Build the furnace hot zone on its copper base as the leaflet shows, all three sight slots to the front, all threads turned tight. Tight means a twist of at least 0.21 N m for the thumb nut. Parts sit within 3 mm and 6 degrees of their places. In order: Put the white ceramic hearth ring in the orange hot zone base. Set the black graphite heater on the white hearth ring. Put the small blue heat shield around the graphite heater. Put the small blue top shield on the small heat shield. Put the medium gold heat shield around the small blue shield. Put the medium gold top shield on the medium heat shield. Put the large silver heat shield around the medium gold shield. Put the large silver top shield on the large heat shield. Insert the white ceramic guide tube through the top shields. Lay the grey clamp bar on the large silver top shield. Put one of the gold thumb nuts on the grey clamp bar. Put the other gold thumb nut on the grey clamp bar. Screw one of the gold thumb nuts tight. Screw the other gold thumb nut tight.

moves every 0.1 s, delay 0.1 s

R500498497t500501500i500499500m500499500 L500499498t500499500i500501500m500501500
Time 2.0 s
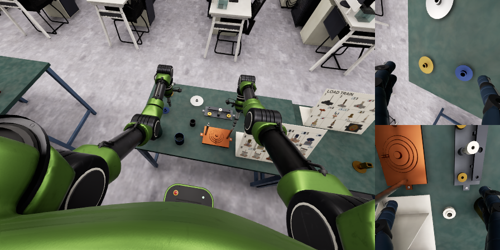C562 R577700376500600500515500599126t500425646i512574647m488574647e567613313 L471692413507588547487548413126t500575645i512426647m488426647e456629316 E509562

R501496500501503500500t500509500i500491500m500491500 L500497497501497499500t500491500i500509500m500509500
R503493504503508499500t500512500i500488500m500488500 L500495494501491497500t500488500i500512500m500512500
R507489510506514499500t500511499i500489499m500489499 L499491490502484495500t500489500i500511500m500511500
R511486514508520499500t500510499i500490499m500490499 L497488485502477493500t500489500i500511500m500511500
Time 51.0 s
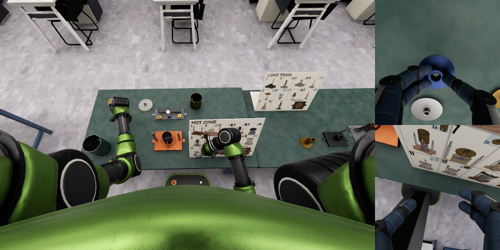C566 R527695294500600500594500535068t500457645i512542646m488541646e562647216 L397715359500600501409499541015t500516645i512483646m488484646e437649271 E500566

L568483489500515499500
L568483488500515499500
L567483486500516499500
L566483484500516499500
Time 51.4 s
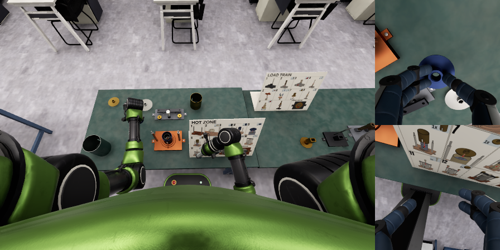C566 R527695294500600500594500535068t500457645i512542646m488541646e562647216 L420709356500600500417499556015t500516645i512483646m488484646e443652261 E500566

L565484481500517499500
L564484477500517499500
L562484472500517499500
L558484466500517499500
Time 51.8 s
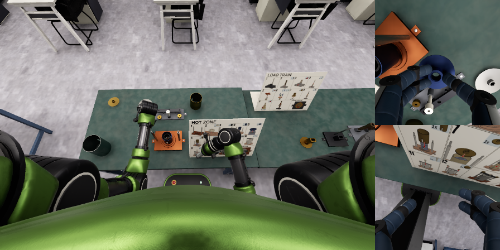C566 R527695294500600500594500535068t500457645i512542646m488541646e562647216 L444703349500600501432499573015t500516645i512483646m488484646e445653250 E500566

L553486459500516500500
L547490455499516500500t500494498i500507497m500505499
L538499457499514499500
L530508464499512499500
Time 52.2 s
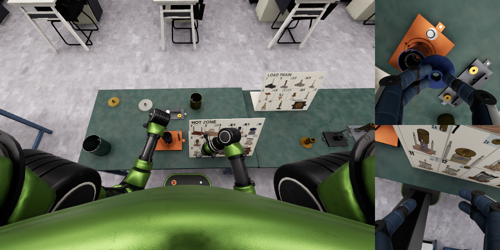C566 R527695294500600500594500535068t500457645i512542646m488541646e562647217 L461699335499600501446499584015t500516645i512483646m488484646e441652239 E500566

L519516476
L511518487500504499500
L504513495
L502507498
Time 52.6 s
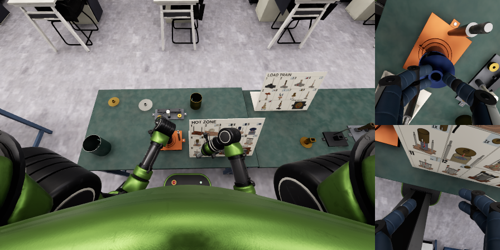C566 R527695294500600500594500535068t500457645i512542646m488541646e562647217 L466705329500600500452500588015t500516645i512483646m488484646e439652235 E500566

hold
L500500499
hold
hold
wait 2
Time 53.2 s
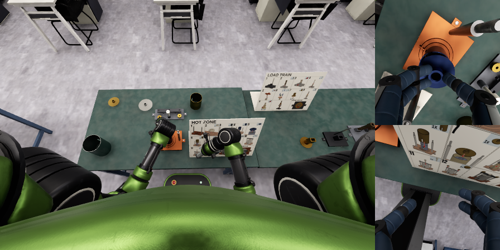C566 R527695294500600500594500535068t500457645i512542646m488541646e562647217 L466705329500600500452500588015t500516645i512483646m488484646e439652235 E500566

hold
L499500499
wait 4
L500500498
L500501497501501498500
L500503497
L500503497501501498500
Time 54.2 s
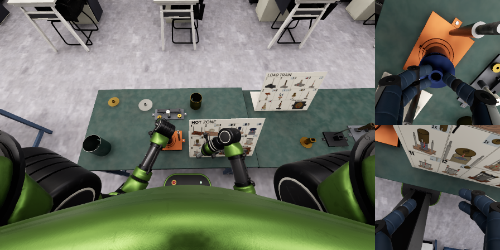C566 R527695294500600500594500535068t500457645i512542646m488541646e562647217 L466706328502600501453500588015t500516645i512483646m488484646e438651233 E500566

L500503498501500499500
L500504499
L500505499
L500505500
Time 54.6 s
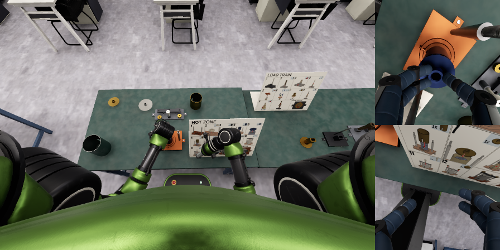C566 R527695294500600500594500535068t500457645i512542646m488541646e562647217 L466707328503600501453500588015t500516645i512483646m488484646e438651233 E500566

L500505500
L500505499
L500505499
L500505499
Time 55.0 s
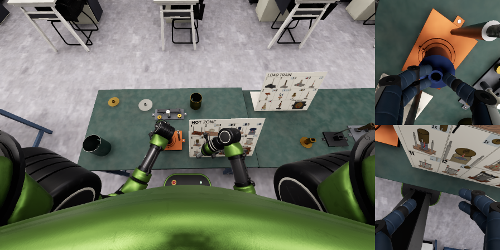C566 R527695294500600500594500535068t500457645i512542646m488541646e562647217 L466710328503600502453500588015t500516645i512483646m488484646e438651233 E500566

hold
hold
hold
R496496499500504500500 L500500499t500497499i500503499m500503499
R491492499500508500500 L500499499t500499500i500500501m500500501
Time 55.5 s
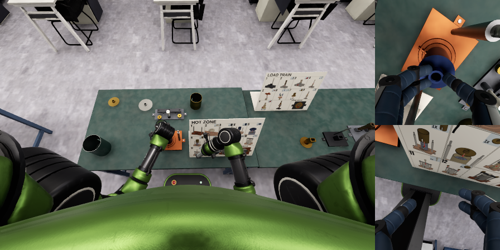C566 R527695294500600500594500535068t500457645i512542646m488541646e562647217 L466710328503600502453500588015t500516645i512483646m488484646e438651233 E500566

R488489499500513500500 L500498499t500501500i500499500m500498500
R486489500500516500500 L500498499t500503500i500497500m500497500
R486489499500520500500 L500498499t500504500i500496500m500496500
R486488499500522501500 L500496499t500509500i500492500m500492500
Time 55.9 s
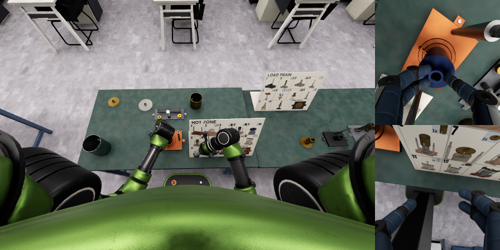C566 R523692294501600500598499521068t500457645i512542646m488541646e565647216 L466710328503600502453500588020t500519645i512481646m488482646e438651233 E500566

R487488498500524501500 L500489499m500492500
R487489499500524501500 L500481497t500506500
R487489499500524500500 L498473488500501501500
R487489499500523500500 L496471476499501502500
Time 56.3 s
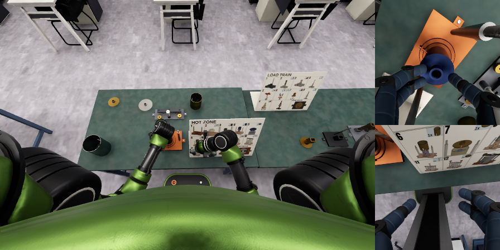C566 R518688294500600499600500493068t500457645i512542646m488541646e569645215 L466706328503600502453500588036t500527645i512474646m488474647e437651232 E500566

R487488499501521500500 L492476460499501503500
R487489498501519501500 L486482451499500502500
R488490498501515500500 L473488454499494501500
R489491498500511500500 L460491465499487500500
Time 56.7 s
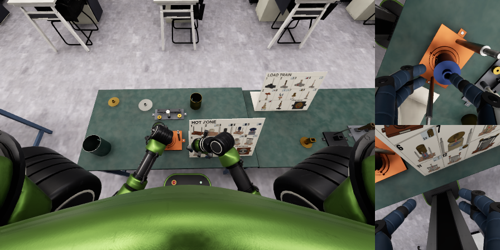C566 R514684294500600500595500469068t500457645i512542646m488541646e574645216 L463698315500600501453499588037t500528645i512474646m488473647e431648220 E500566

R493494499500506500500 L454494480499482500500
L455495492499480500500
L461496500500482501500
L467497503500484501500
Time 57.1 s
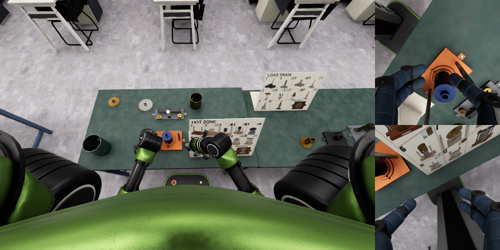C566 R512683294500600500593500462068t500457645i512542646m488541646e575645218 L448696309501600500437500577037t500528645i512474646m488473647e435645213 E500566

L475498503500488501500
L482498503500491501500
L489499502
hold
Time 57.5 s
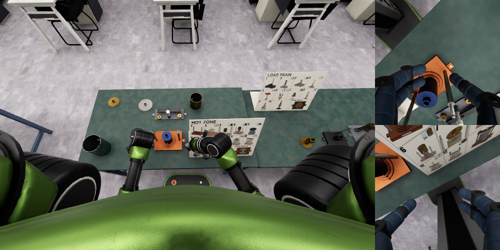C566 R512683294500600500593500462068t500457645i512542646m488541646e575645218 L440695309500600500427500568037t500528645i512474646m488473647e439646213 E500566

hold
hold
hold
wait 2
B502503500
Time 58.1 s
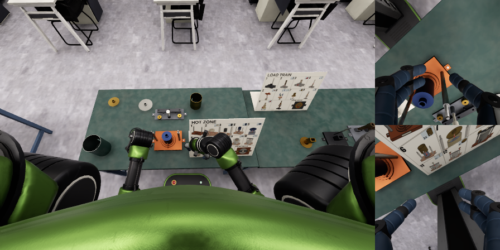C566 R512683294500600500593500463068t500457645i512542646m488541646e575645218 L439695310500600500426500567037t500528645i512474646m488473647e439646213 E500566

B510511501
L499500500 B520523502
R496500503 B528534502
B534541502
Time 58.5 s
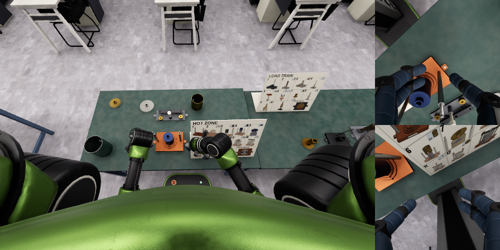C565 R510682295499600500593501463068t500457645i512542646m488541646e570646222 L437694311499600501426499567037t500528645i512474646m488473647e434646217 E500566

B537543503
B535542503
B530536503
B523527502
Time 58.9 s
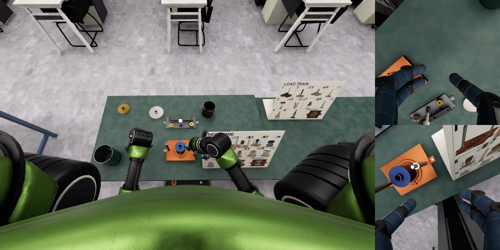C566 R513683293500600499593499463068t500457645i512542646m488541646e575645217 L440696309500600500426500567037t500528645i512474646m488473647e439646212 E500566

R505499495 B513515501
hold
hold
hold
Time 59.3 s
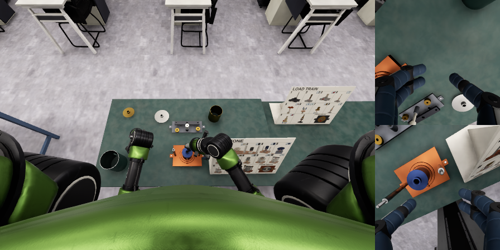C566 R513682293500600499593500462068t500457645i512542646m488541646e577645216 L440695309500600500426500567037t500528645i512474646m488473647e440646211 E500566

hold
hold
hold
hold
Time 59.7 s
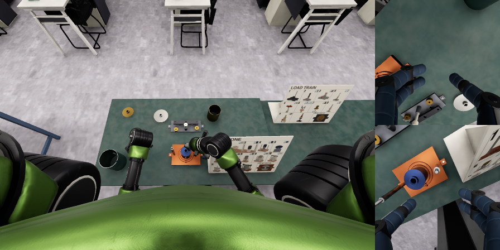C566 R512683294500600500593500463068t500457645i512542646m488541646e575645218 L439695310500600500426499567037t500528645i512474646m488473647e439646213 E500566

hold
hold
R500496504502496499500t500497500i500503500m500504500
R498494512504491496500t500489500i500512500m500512500
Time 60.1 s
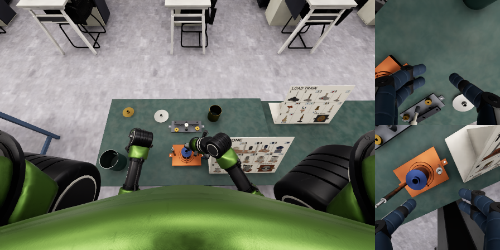C566 R512683294500600500593500463068t500457645i512542646m488542646e575646218 L439695310500600500426500567037t500528645i512474646m488473647e439646213 E500566

R494499525507484493500t500484500i500517500m500517500
R492508535510477490500t500487500m500513500
R491515545512471488500
R491517552515468487500
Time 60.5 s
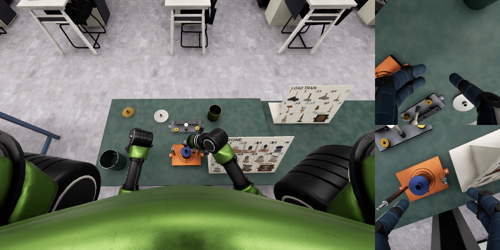C566 R510683303508599509598494481099t500442646i512558647m488557647e569649227 L439695310500600500426499567037t500528645i512474646m488473647e439646213 E500566

R492517557516465486500
R492515559517464486500
R493512560517463485500
R493509560517463485500
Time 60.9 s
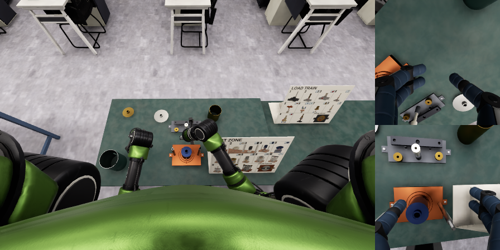C566 R507689322515594532596478519101t500440646i512559646m488558646e561652239 L439695310500600500426500567037t500528645i512474646m488473647e439646213 E500566

R494507559516463484500
R495505557515462483500
R497503556514462483500
R499502553513462482500
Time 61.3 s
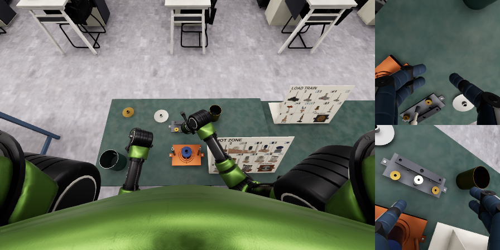C566 R506691343513583555574455550101t500440646i512559646m488558646e554653250 L439695309500600500426500567037t500528645i512474646m488473647e439646212 E500566

R501502551511462481500
R504502548509462481500
R507502544506462480500
R510503540504462479500
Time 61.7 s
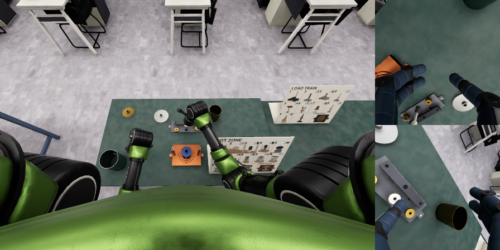C566 R506692361502573568535436568101t500440646i512559646m488558646e549652260 L439695309500600500426500567037t500528645i512474646m488473647e439646212 E500566

R514505536502462478500
R518507532499463478500
R523508527495463478500
R527509523492464478500
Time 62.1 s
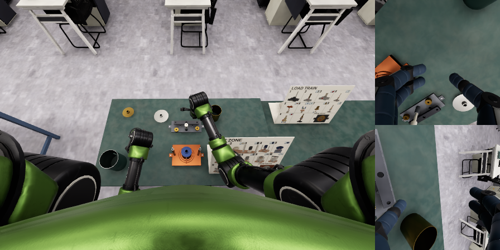C566 R510694373490573567486432572101t500440646i512559646m488558646e546649270 L439695309500600500426500567037t500528645i512474646m488473647e439646212 E500566

R533509518489465478500
R537509513486466479500
R540508507483469480500
R543507502480471481500
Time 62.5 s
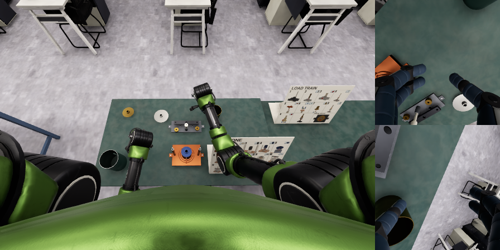C566 R521698379485584552442450565101t500440646i512559646m488558646e545646281 L439695309500600500426500567037t500528645i512474646m488473647e439646212 E500566

R547505498477473482500
R550503494474474483500
R549500491473477485500
R544499489475481487500
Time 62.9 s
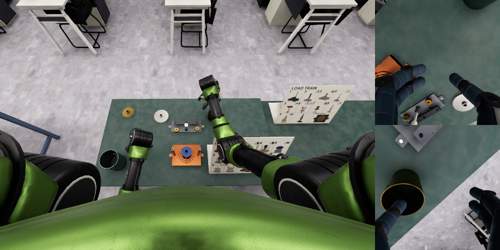C566 R537700378491597523416480551101t500440646i512559646m488559646e546641291 L439695309500600500426500567037t500528645i512474646m488473647e439646212 E500566

R533504490481486491500
R521509492488492494500
R510509495494496497500
hold
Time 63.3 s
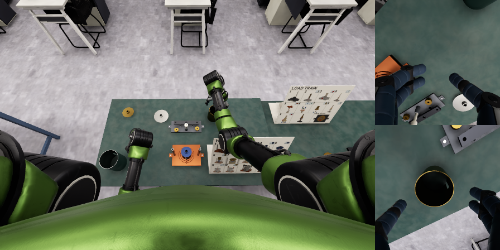C566 R548702375499600501408499539101t500440646i512559646m488559646e546638296 L439695309500600500426500567037t500528645i512474646m488473647e439646212 E500566

hold
hold
R500508499500500500500
R500518499
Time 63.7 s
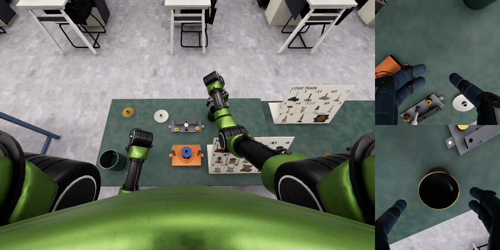C566 R548703375500600500408500539101t500440646i512559646m488559646e546638297 L439695309500600500426500567037t500528645i512474646m488473647e439646212 E500566

R500527499
R500530500
R500527499
R500521499
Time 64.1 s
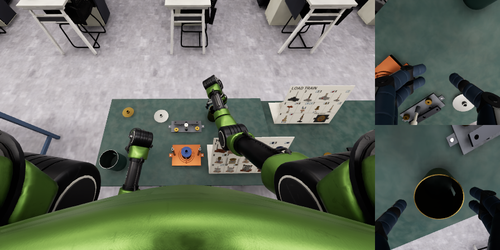C566 R548713375500600500408500539101t500440646i512559646m488559646e546637299 L439695309500600500426500567037t500528645i512474646m488473647e439646212 E500566

R500513499
hold
hold
Rt500504500i500495500m500495500
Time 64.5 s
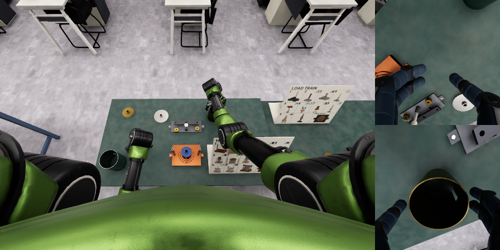C566 R548716375500600500408500539101t500440646i512559646m488559646e546636300 L439695309500600500426500567037t500528645i512474646m488473647e439646212 E500566

Rt500512500i500487500m500488500
Rt500512500m500487500
Rt500512500i500489500m500489500
Rt500502500i500498500m500498500
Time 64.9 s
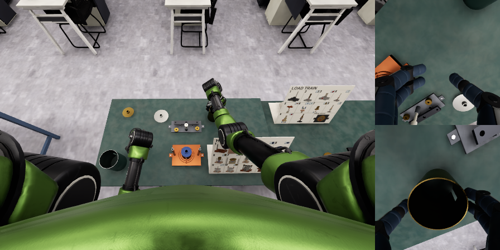C566 R548716375500600500408500539079t500452646i512548646m488548646e546636300 L439695309500600500426500567037t500528645i512474646m488473647e439646212 E500566

Rt500510500i500493500m500493500
Rt500518499i500486500m500487500
Rt500519499i500485500m500485500
Rt500522498i500481499m500481499
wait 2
R499490498500498500500 L495502506500499500500
R497481496500496500500 L489504514500497500500
R490471490500489500500 L482507525500496500500
R482465482500483500500 L477509532500496500500
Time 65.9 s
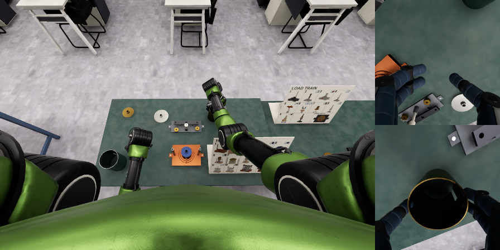C566 R547713374500600500407500536078t500452645i512547647m488547647e546638296 L437696312500600500425500566037t500528645i512474646m488473647e442647216 E500566

R473465472500475500500 L471511540500497500500
R468467467500469500500 L466513545500497500500
R466472464500466500500 L463514549501499500500
R466476465500464500500 L463514551
